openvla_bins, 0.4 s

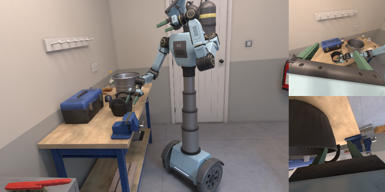R -112 53 1575, -36 85 -37, 86 15 -50, 64. L 123 -454 1287, -83 20 53, 53 -4 85, 110. Camera 1506, -9 -95 -30

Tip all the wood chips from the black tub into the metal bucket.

123 142 123 128 128 128 92 128 128 128 128 128 128 255
